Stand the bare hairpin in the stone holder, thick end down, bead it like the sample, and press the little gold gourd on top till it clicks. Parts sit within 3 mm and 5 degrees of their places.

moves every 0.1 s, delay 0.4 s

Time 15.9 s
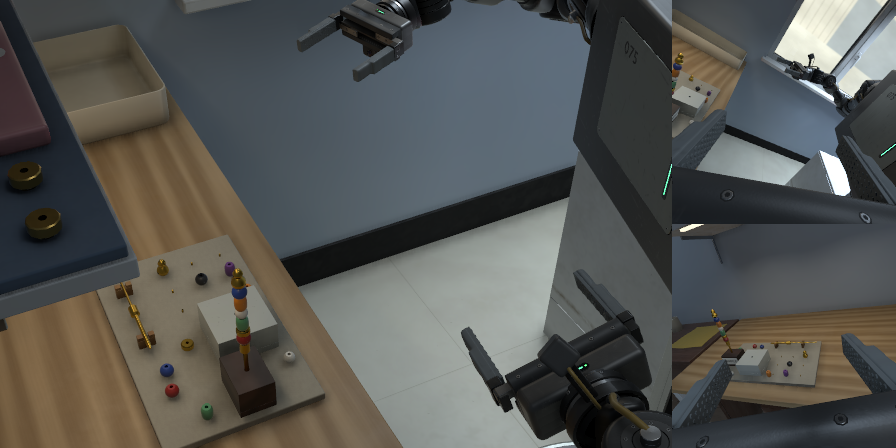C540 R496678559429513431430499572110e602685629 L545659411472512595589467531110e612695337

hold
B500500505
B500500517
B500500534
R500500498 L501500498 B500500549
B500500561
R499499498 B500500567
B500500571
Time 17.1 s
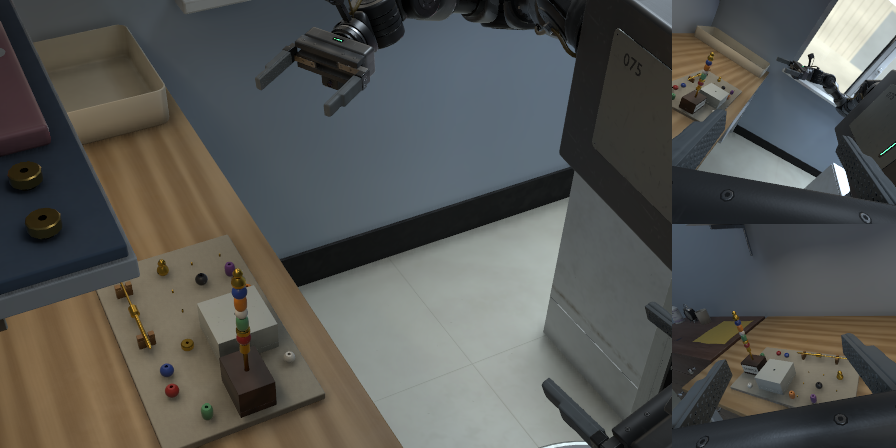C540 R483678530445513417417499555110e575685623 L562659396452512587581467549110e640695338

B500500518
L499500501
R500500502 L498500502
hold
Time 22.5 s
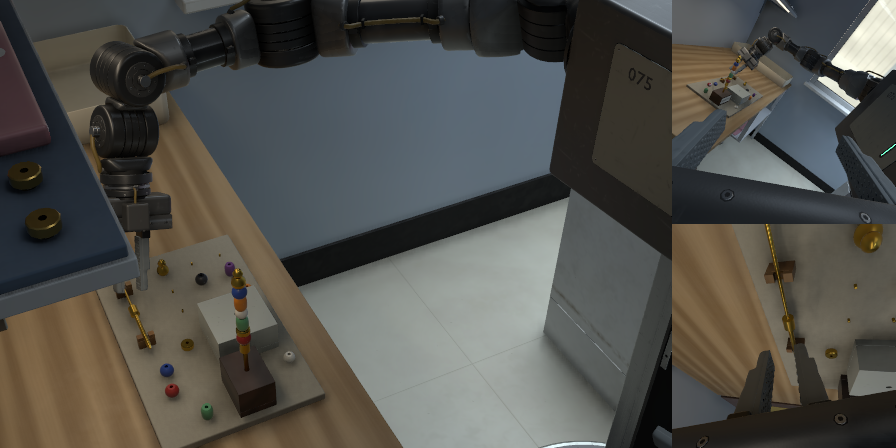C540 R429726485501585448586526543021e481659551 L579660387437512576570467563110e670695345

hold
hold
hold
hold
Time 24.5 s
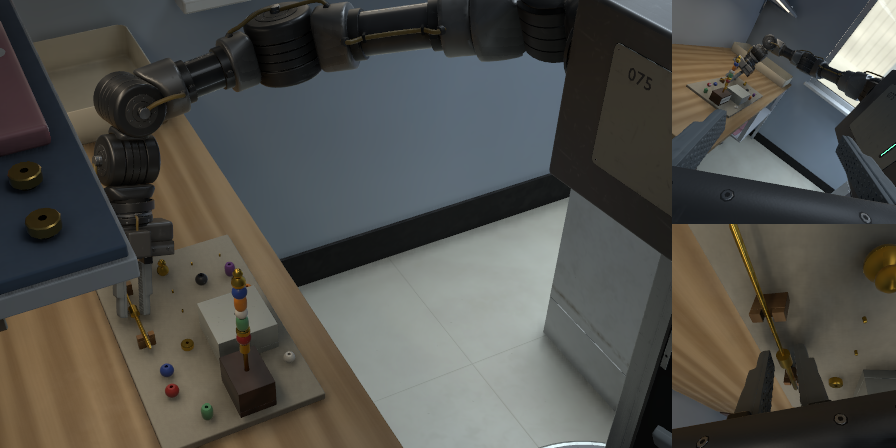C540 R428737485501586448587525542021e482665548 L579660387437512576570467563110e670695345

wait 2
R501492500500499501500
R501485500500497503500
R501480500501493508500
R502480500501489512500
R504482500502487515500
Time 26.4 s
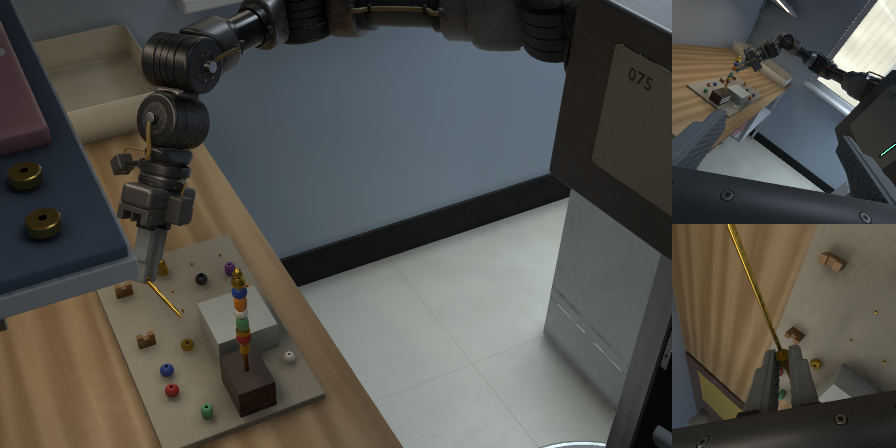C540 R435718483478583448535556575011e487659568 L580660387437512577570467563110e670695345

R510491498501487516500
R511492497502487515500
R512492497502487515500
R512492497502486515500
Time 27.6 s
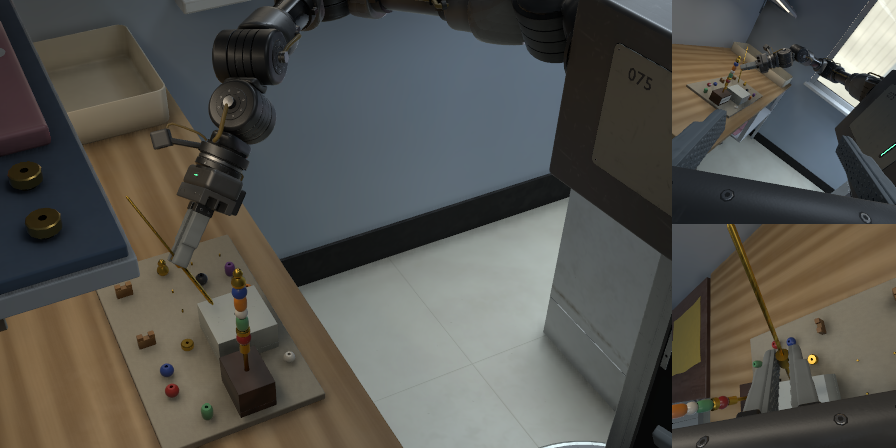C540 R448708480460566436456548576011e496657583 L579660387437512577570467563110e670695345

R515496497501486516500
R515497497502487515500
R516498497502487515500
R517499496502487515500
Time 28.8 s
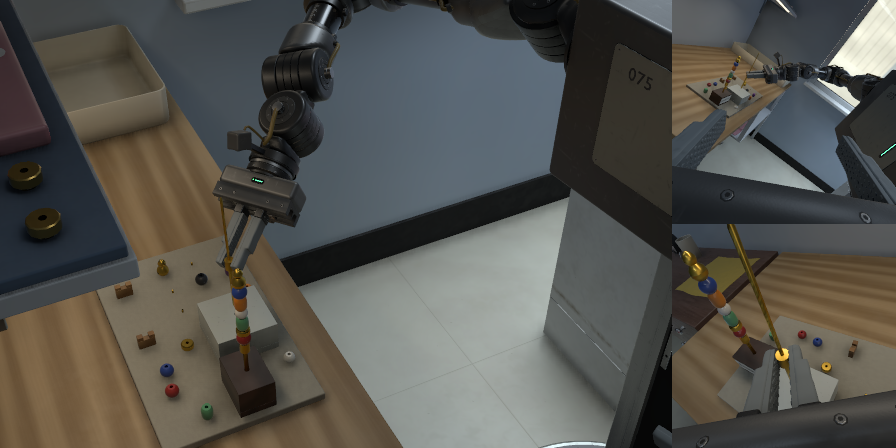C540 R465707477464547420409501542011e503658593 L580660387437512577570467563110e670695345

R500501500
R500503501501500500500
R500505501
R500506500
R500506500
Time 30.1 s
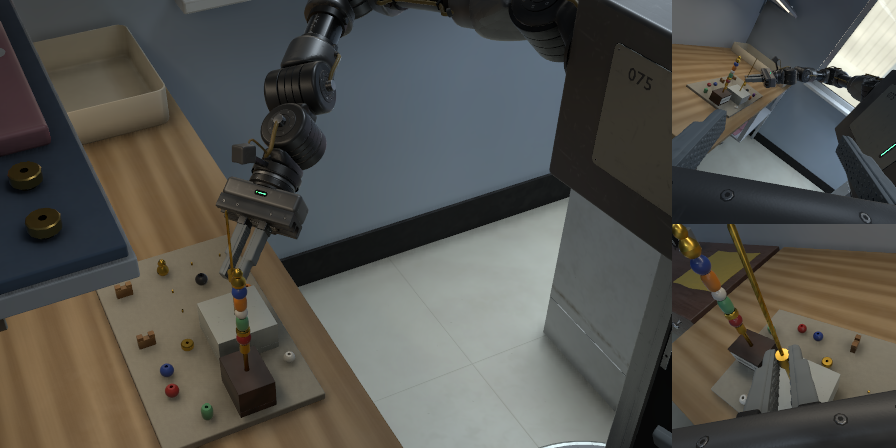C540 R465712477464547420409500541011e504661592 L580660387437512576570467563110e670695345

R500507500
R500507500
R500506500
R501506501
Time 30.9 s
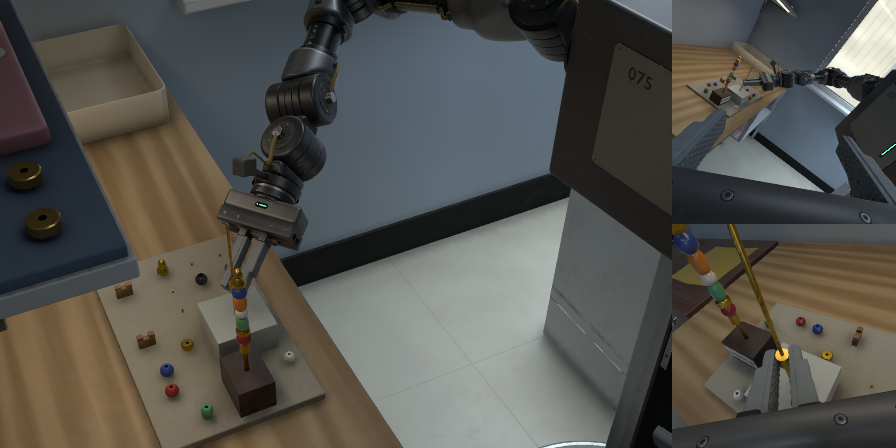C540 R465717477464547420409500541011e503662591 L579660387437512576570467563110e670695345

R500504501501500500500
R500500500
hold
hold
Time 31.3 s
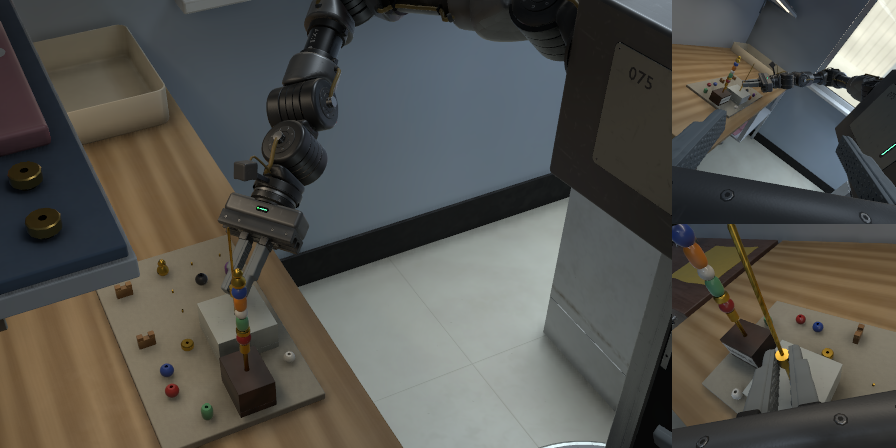C540 R466719477464547419409500541011e503663591 L580659387437512577570467563110e670695345

hold
hold
hold
R500500501500500500517
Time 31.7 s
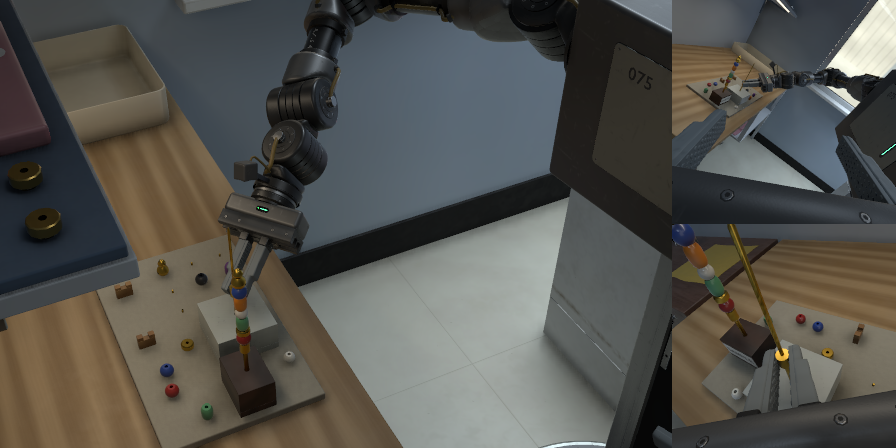C540 R466719477464548420409500541011e503663591 L579660387437512576570467563110e670695345

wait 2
R500500500
R501498503
R504494509501499500500
R500490516504495500500
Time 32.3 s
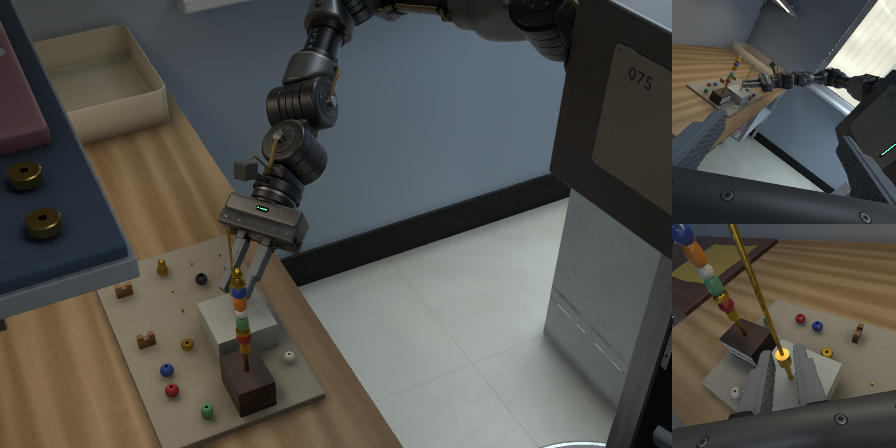C540 R465719477464547420409500541027e503663591 L579660387437512576570467563110e670695345

R492489521507490500500
R480493520510486500500
R472500512512485499500
R469505501513484499500
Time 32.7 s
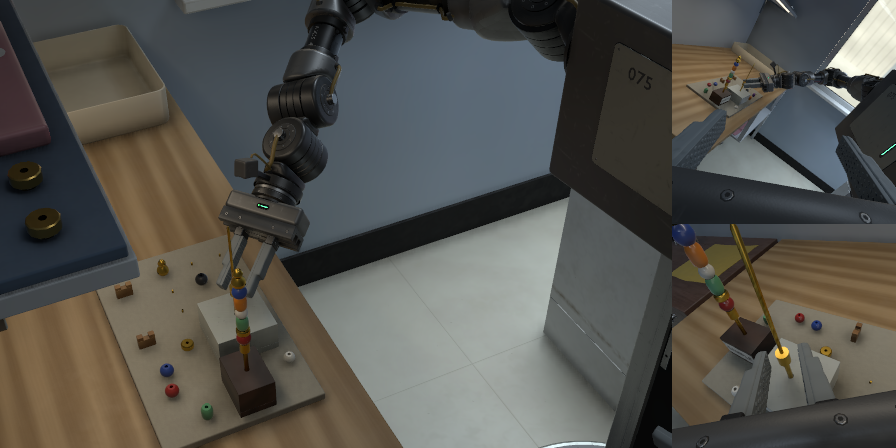C540 R466718479464548420409500541028e504662592 L579660387437512577570467563110e670695345

R471507493513485499500
R474508486513485500500
R478508481513485500500
R482509477513484500500
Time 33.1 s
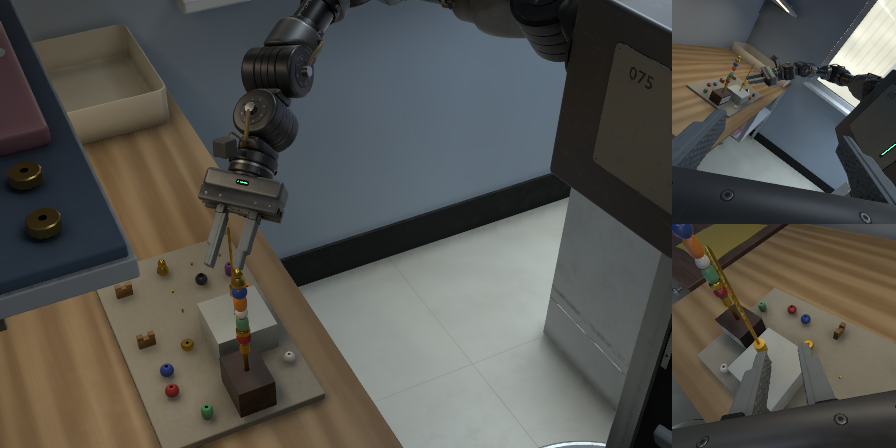C540 R460715486477557421403496525028e503656593 L580659387437512576570467563110e670695345

R486509475513484499500
R489509472513484499500
R492510470513485500500
R496510467513485500500
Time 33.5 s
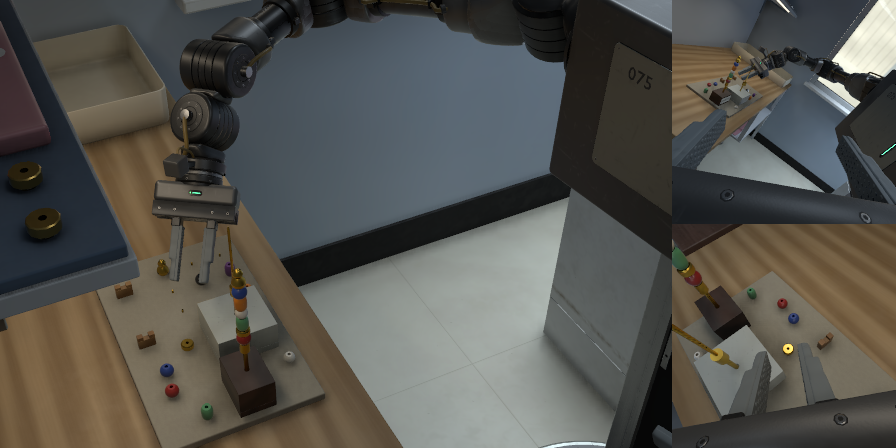C540 R449718481493570429400494503028e492658578 L580660387437512576570467563110e670695345

R500510465513485500500
R503511463511487500500
R505514464507493501500
R506516470503497501500
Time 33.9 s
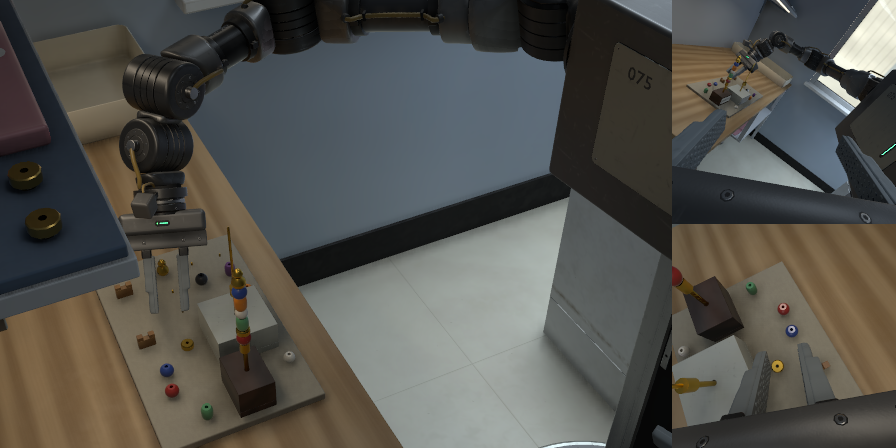C540 R445722470508581442402496480028e482656554 L579660387437512576570467563110e670695345

R505517482
R502513491500500500500
hold
hold
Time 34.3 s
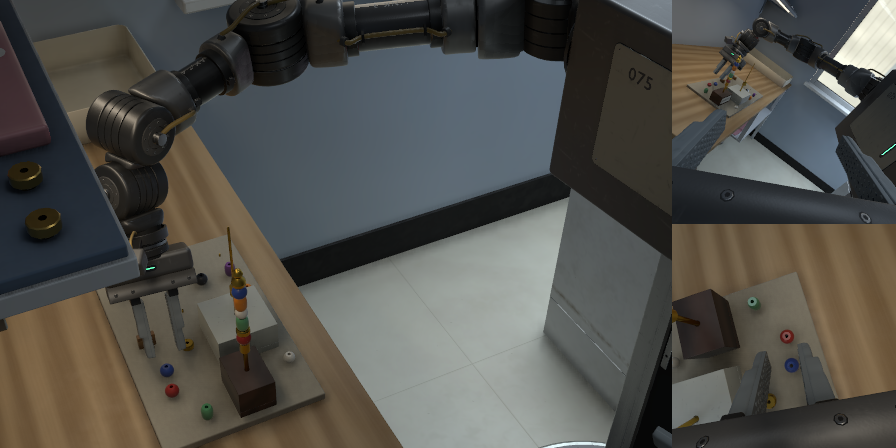C540 R445727456517588456407500464028e478653528 L579660387437512576570467563110e670695345

R501500500
hold
R500501500
R500507500
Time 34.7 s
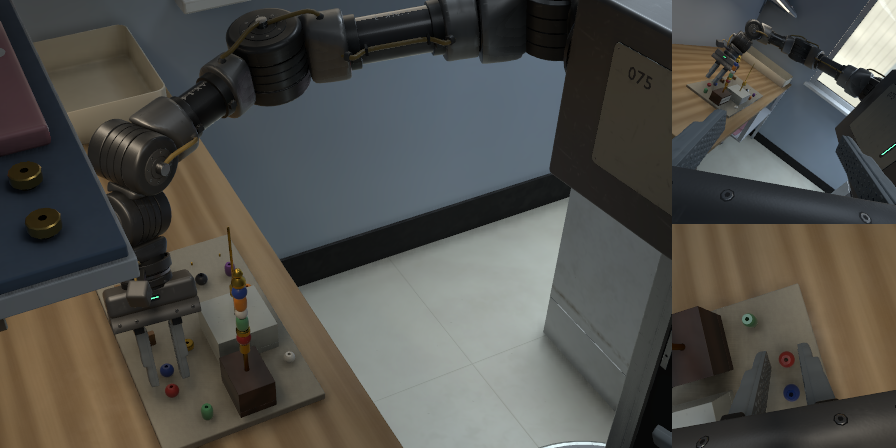C540 R447732451517589457407500463028e478655522 L579660387437512576570467563110e670695345

R501514500
R501516500
R500513500
R500509500
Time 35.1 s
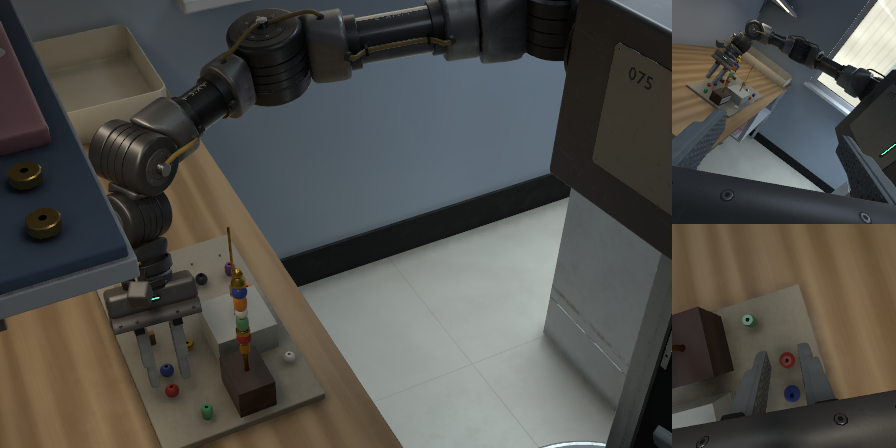C540 R447732451517589457407500463028e478655522 L580660387437512576570467563110e670695345

R500505500
R500502500
hold
R500500500500500500486
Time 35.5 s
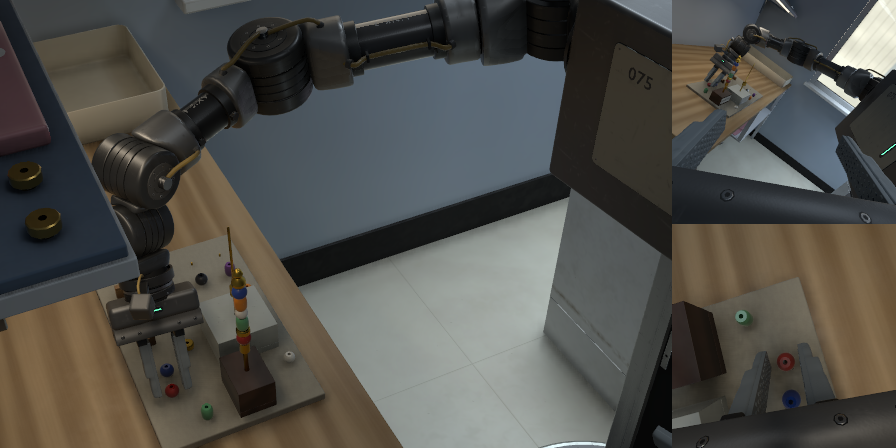C540 R447737450517589457407500463028e479658521 L579660387437512576570467563110e670695345

hold
hold
hold
hold
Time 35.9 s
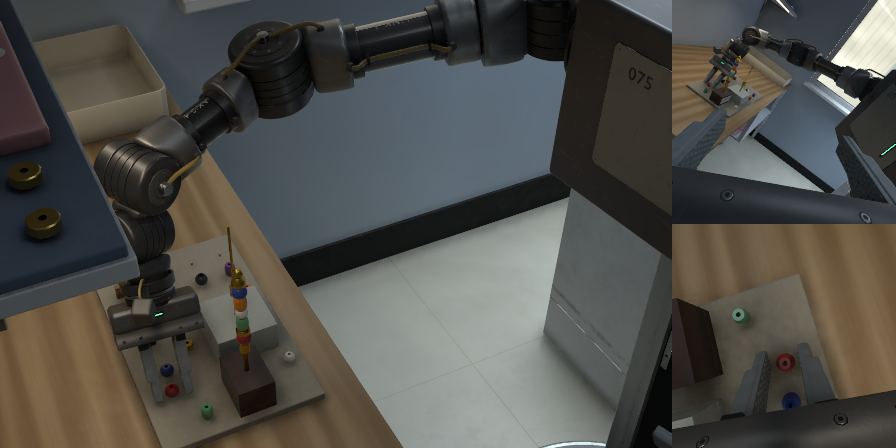C540 R447739450517589457407500463028e479659521 L580660387437512576570467563110e670695345

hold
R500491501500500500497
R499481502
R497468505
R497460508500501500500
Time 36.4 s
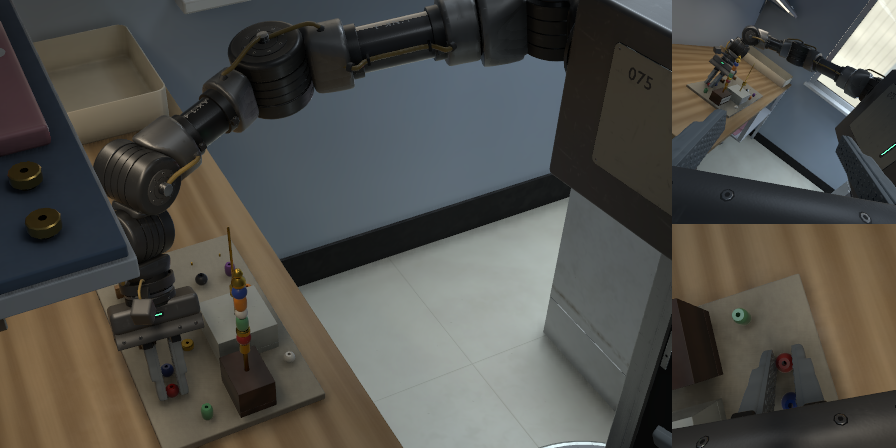C540 R447739450517589457407500463017e479659520 L579660387437512576570467563110e670695345

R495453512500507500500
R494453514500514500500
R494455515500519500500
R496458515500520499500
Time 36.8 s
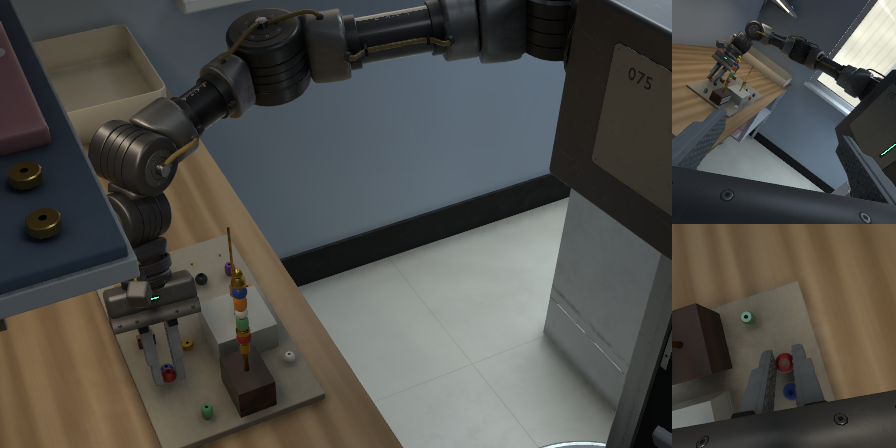C540 R446730452517589457407500464017e478655522 L579660387437512577570467563110e670695345

R497461515500521499500e502483530
R499463515500521500500e504480530 Le500500500
R502465515500521500500e504481529
R505465516499520500500e506478527
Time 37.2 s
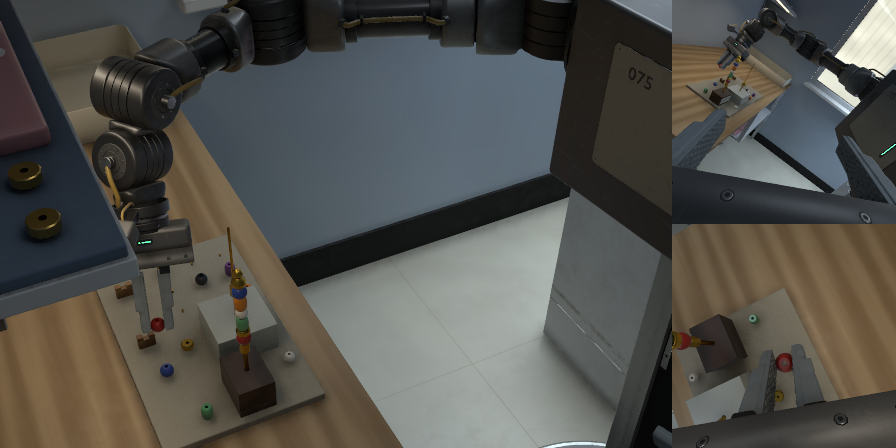C540 R444712457508589455402500482017e477647534 L579660387437512577570467563110e670695345

R509469518500520500500e507479526
R512470518500520500500e508477525
R518475519500521499500e509477523
R524479520500521499500e510478524
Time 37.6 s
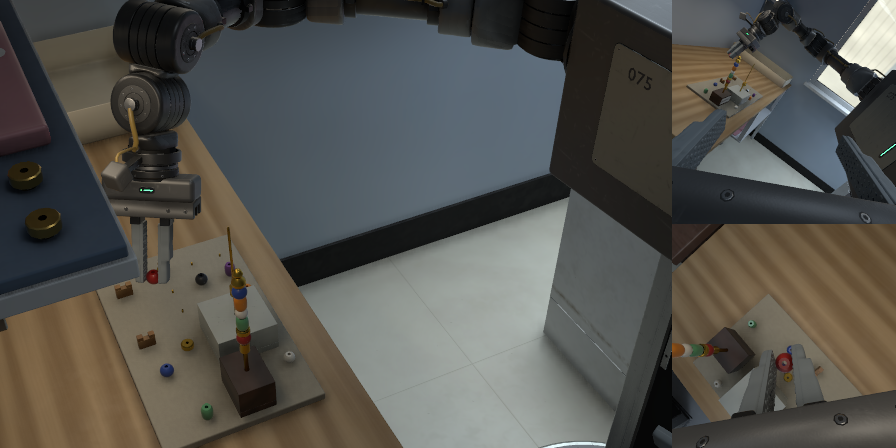C540 R444697463495589454401500511017e479640545 L579659387437512577570467563110e670695345

R530487521500521500500e510483522
R533493521500520500500e510483519
R535501520500519499500e509482513
R534507517500518499500e508480508
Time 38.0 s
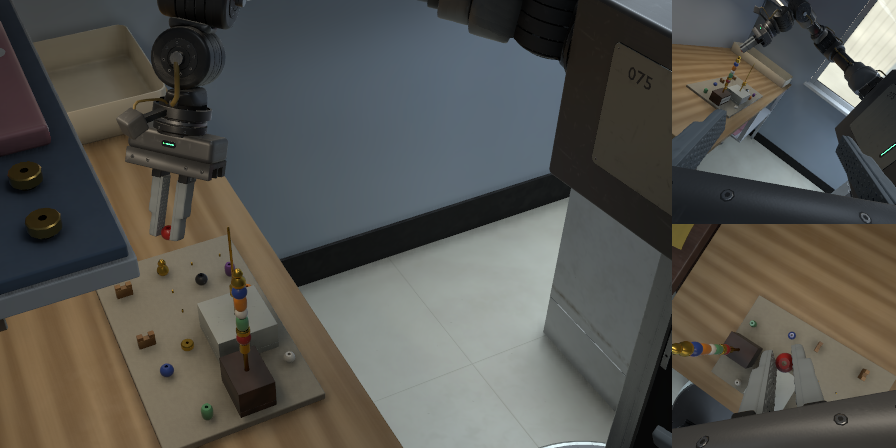C540 R449686470482589457408500538017e482631556 L579660387437512577570467563110e670695345

R527511510500514499500e504485501
R516511504500509499500e501491496
R507507500
hold
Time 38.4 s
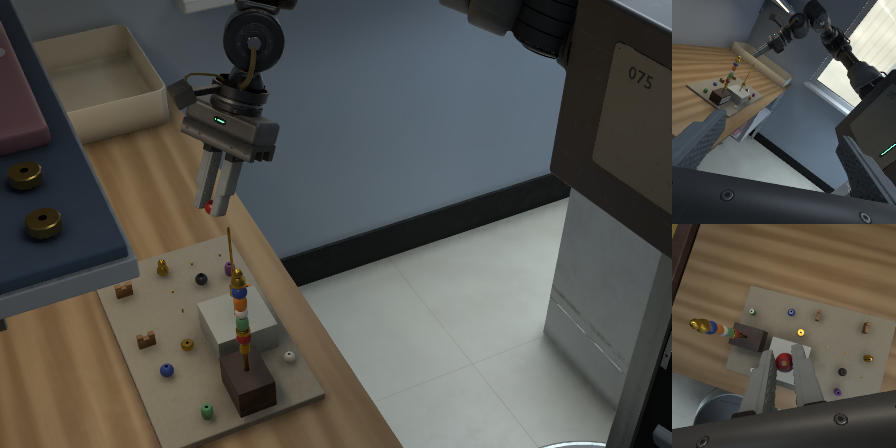C540 R462684479471588463421500562017e486624564 L580659387437512577570467563110e670695345

R500500500500500500500
hold
hold
R499500499
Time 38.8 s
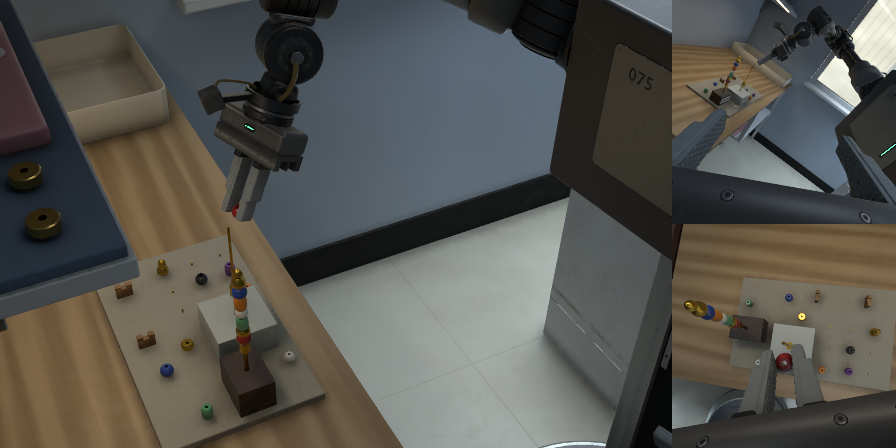C540 R468688480468589467429500570017e487620563 L580660387437512577570467563110e670695345

R497501497
R496501496
R496500496501500500500
R496500496
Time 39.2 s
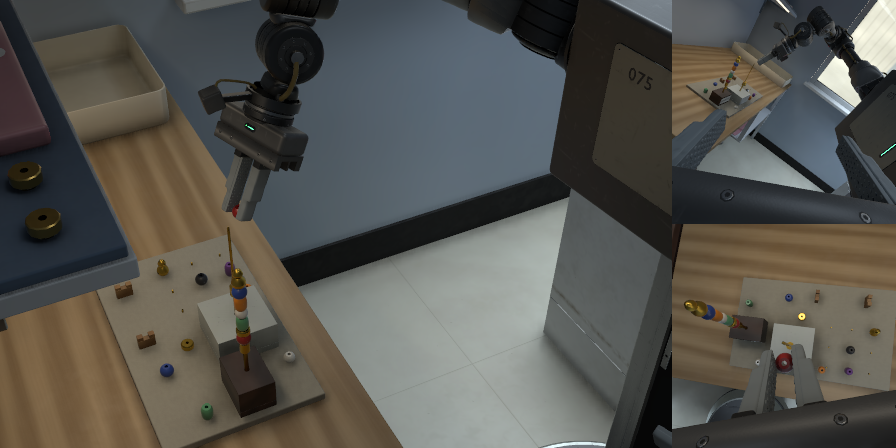C540 R468688480468589467429500570017e487620563 L580660387437512576570467563110e670695345

R495500496
R495500496
R496500496
R497501497
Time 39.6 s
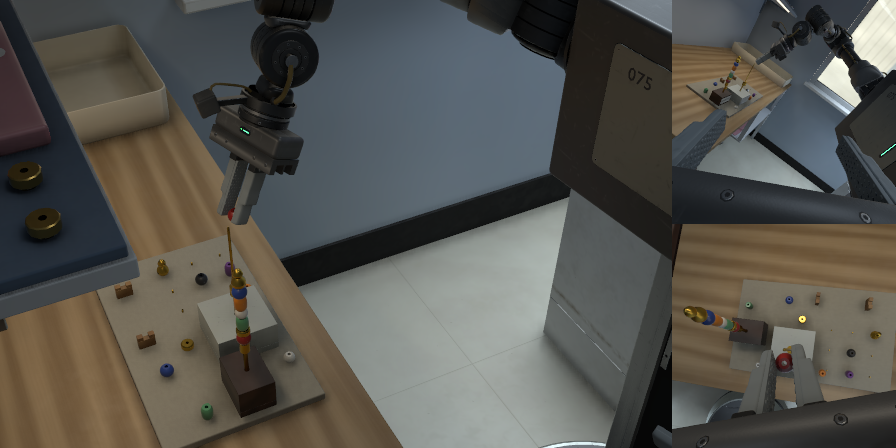C540 R467688479468589467429500570017e486620562 L579660387437512576570467563110e670695345

R499503498
R500504499
R500504500
R500505501
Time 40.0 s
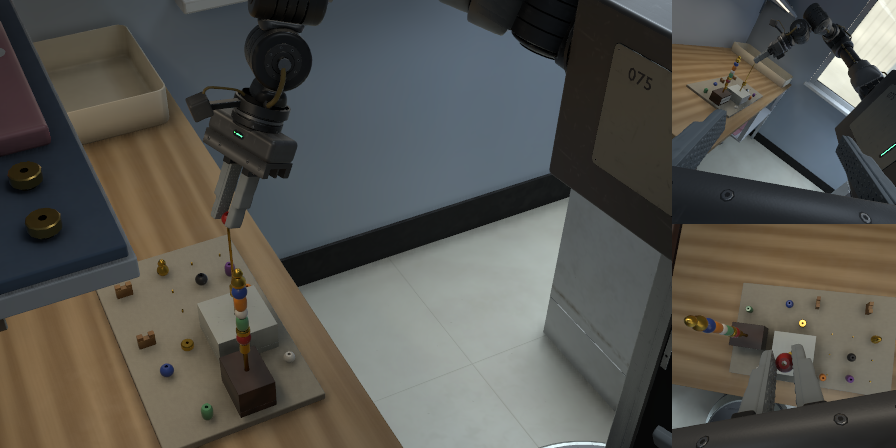C540 R465688477468589467429500570017e485620560 L579660387437512576570467563110e670695345

hold
hold
hold
R500509499
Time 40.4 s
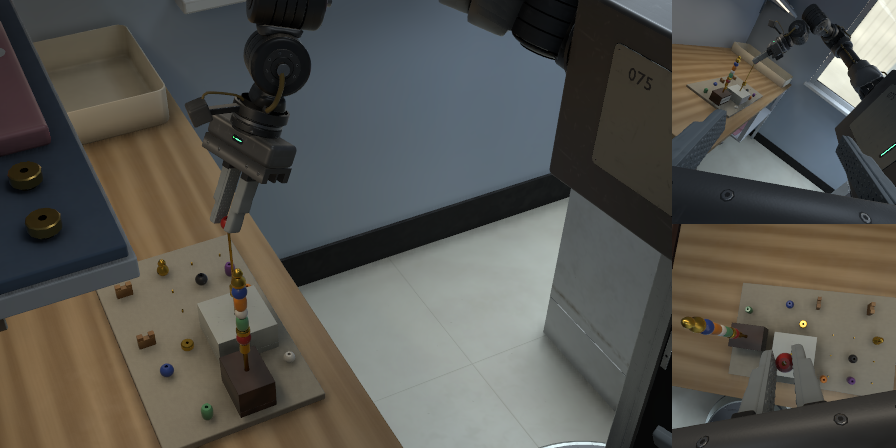C540 R465690477468589467429500570017e485620559 L580660387437512576570467563110e670695345

R500520500
R500528500
R500531501
R500532500
R500531501e497515498
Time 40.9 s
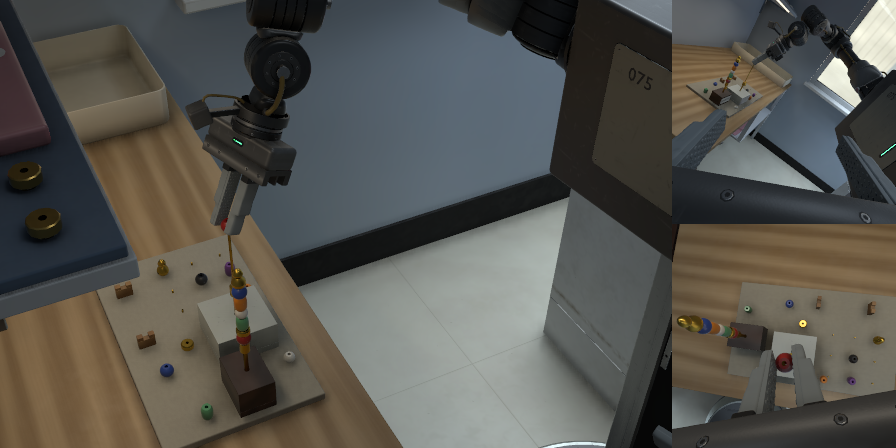C540 R465691477468589467429500570017e485622559 L580660387437512576570467563110e670695345

R500528500
R500525500500500500500
R501519500
R501512500500500500511
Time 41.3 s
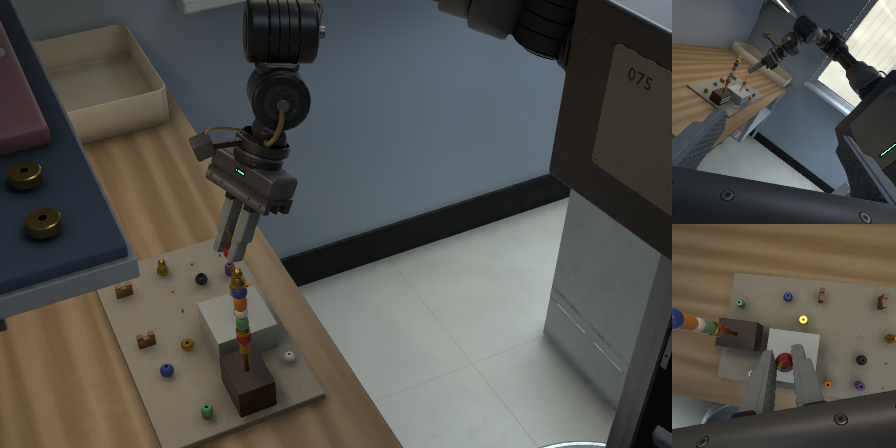C540 R465703477468589467429500570017e483629559 L579660387437512576570467563110e670695345

R500505500
hold
R500500500
hold
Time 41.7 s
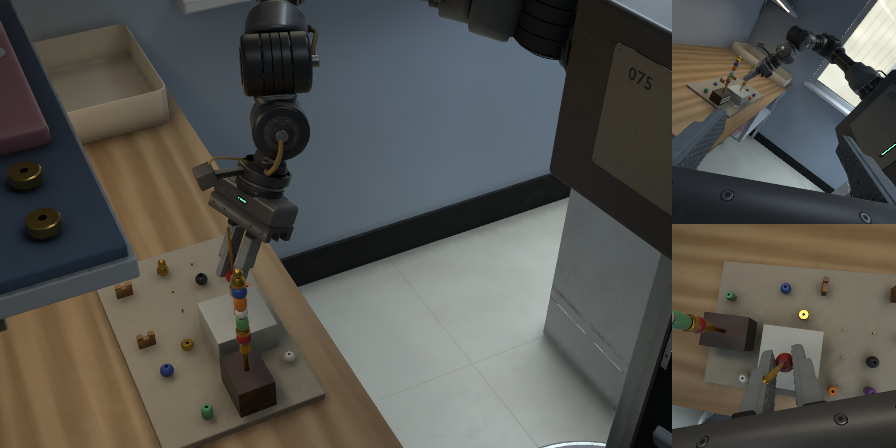C540 R465713477468589468429500570017e482634558 L579660387437512576570467563110e670695345

hold
hold
R505496506
R508493512501501499500
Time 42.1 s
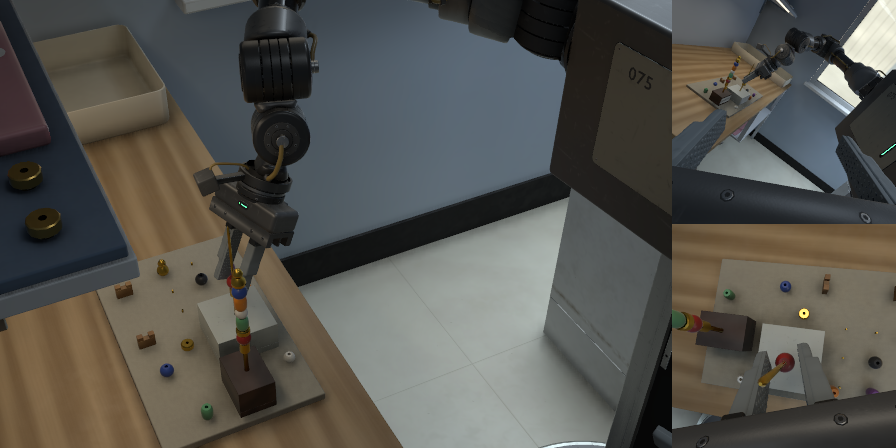C540 R465715477468589468429500570028e482635558 L580660387437512576570467563110e670695345

R507489520502504496500
R500488525503506493500
R489488531505509491500
R477490532506511489497
R467495526507513488500
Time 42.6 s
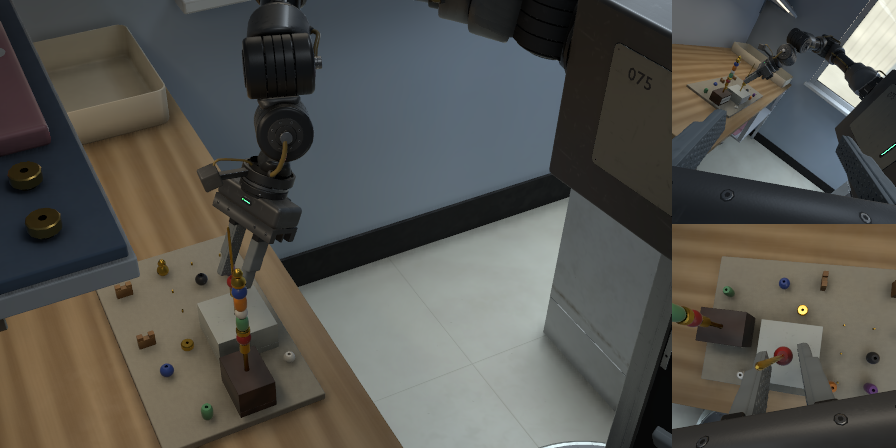C540 R466713479468589468429500570028e483634560 L579660387437512577570467563110e670695345

R462502517508513487500e493492479
R460509505508513487500e487494461
R461515496508513487500e485494449
R469521485508513487500e485498437
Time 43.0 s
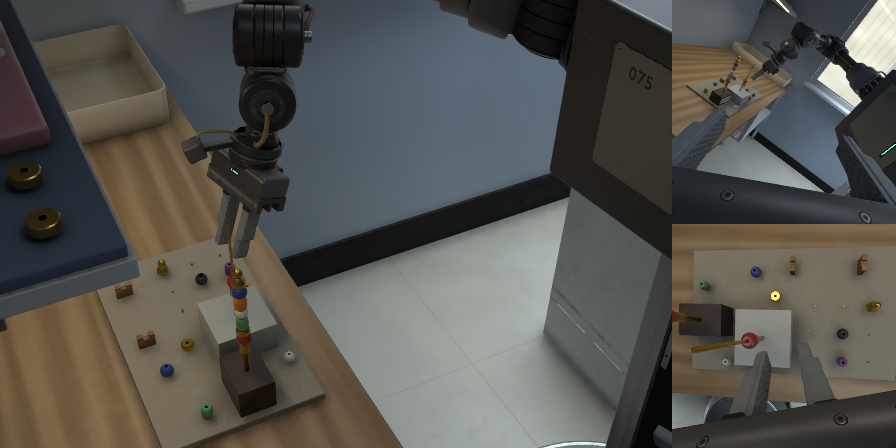C540 R463709490475594477437503578028e485631565 L580660387437512576570467563110e670695345

R479525476508513488500e487505429
R495529467508513488500
R507530463507513489500
R515530465505510491500
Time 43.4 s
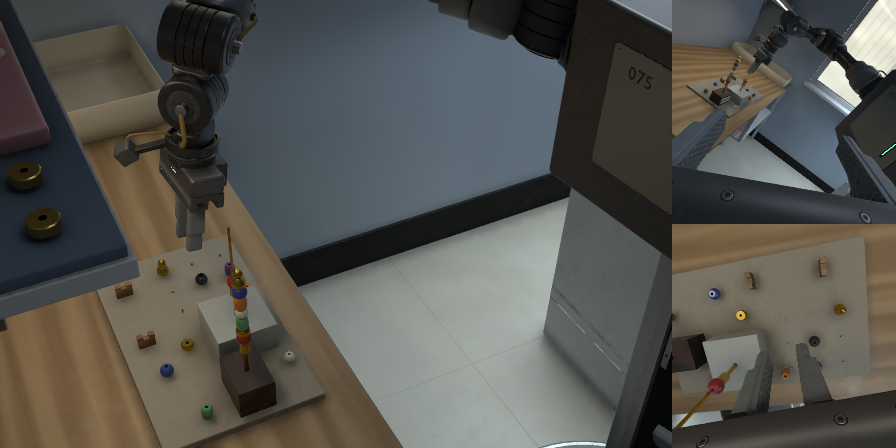C540 R448712494491599490453505588025e481628553 L580659387437512576570467563110e670695345

R516527471503506495500
R512523481
R508518489
R503510496500500500500
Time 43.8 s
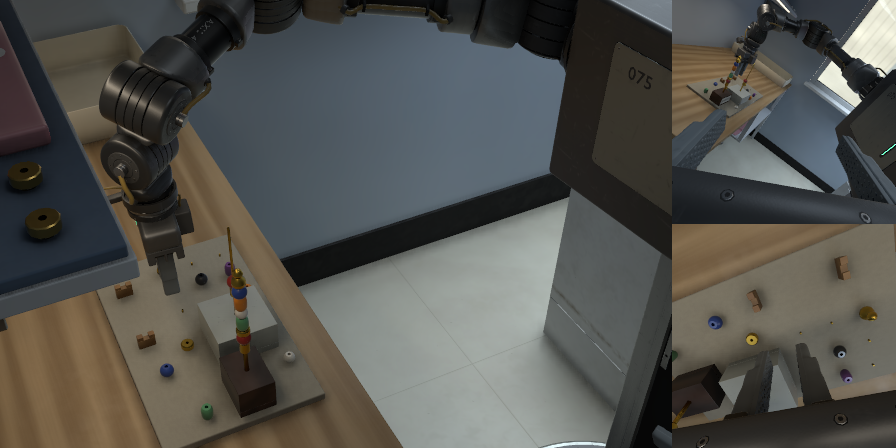C540 R444722482507600500470502595025e478633525 L579660387437512576570467563110e670695345

hold
hold
hold
hold
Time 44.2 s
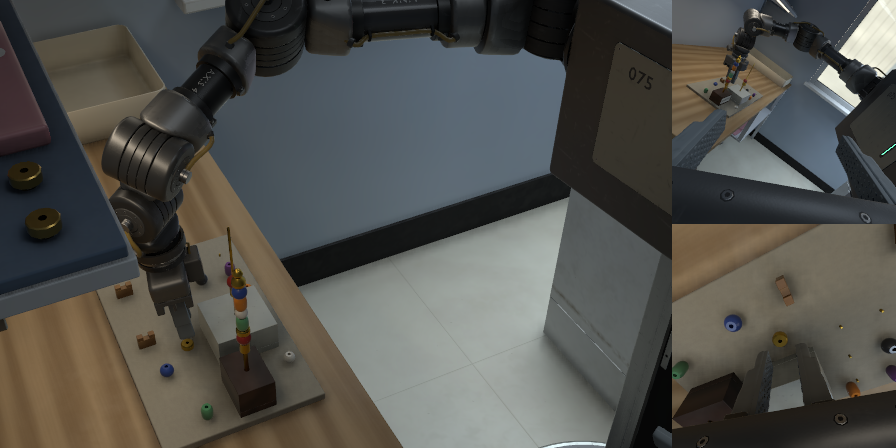C540 R449732474512599503475500597025e478640515 L580660387437512576570467563110e670695345

R500500500
R500501500
R500508500
R500514500
R500516500
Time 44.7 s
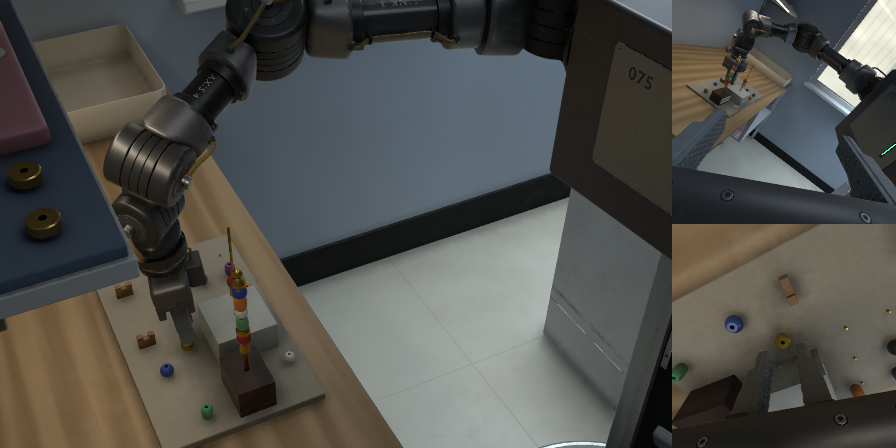C540 R449733473512599503475500597025e478641514 L580660387437512576570467563110e670695345

R500513500
R500509500
R500505500
hold
